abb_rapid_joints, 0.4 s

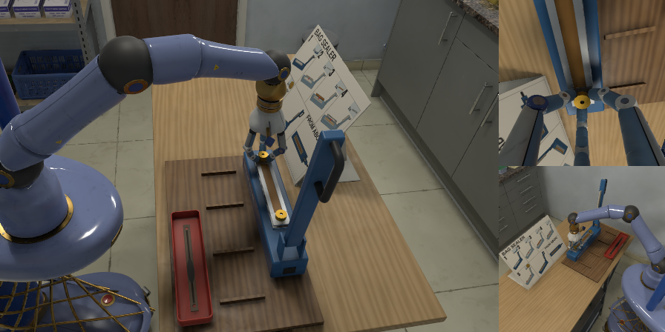R joints -11 44 36 75 -26 70 -115, 526 291 106, 0 0 -100, -96 29 0, 23, tips 0 -19 147, 18 10 146, -16 10 146. Torso joints 457. Base. Camera 619 -518 818, -11 72 -68, 97 21 7
MoveAbsJ [-10.6,43.6,36.1,75.1,-25.6,69.5,-115.4], vmax, fine, tool0;
g_MoveTo 22.8;
Set_thumb [0.0,-18.9,147.0];
Set_index [18.1,9.5,146.5];
Set_middle [-16.3,9.5,146.5];
Set_torso [457.0];
Set_base [0.0,0.0,0.0];

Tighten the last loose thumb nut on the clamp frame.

MoveAbsJ [-16.7,40.9,25.1,75.8,-17.4,67.1,-69.4], vmax, fine, tool0;
g_MoveTo 4.1;
Set_thumb [0.0,4.3,133.4];
Set_index [-10.4,-5.6,127.8];
Set_middle [10.3,-6.1,127.0];
Set_base [0.1,0.0,0.0];
